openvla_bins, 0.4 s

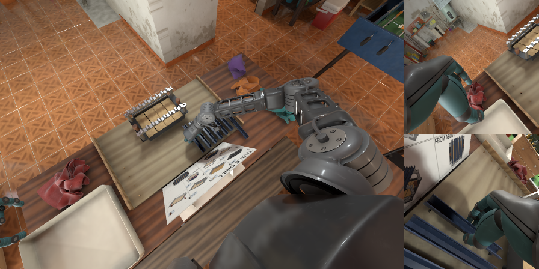R -48 17 828, 0 20 98, -79 61 -13, 18, tips 16 31 124, 24 64 125, 7 64 125, -10 40 63. L -445 205 354, 0 37 93, 48 82 -33, 40, tips 15 -9 124, 15 -84 125, 7 -43 74, -10 -40 66. Base. Head -50 68. Camera 1659, 0 -37 -93

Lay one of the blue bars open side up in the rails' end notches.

128 106 76 128 128 128 9 128 129 129 128 127 128 127 127 128 128 128 126 128 128 128 128 128 128 106 128 128 128 128 128 128 128 128 128 128 128 128 128 128 128 128 128
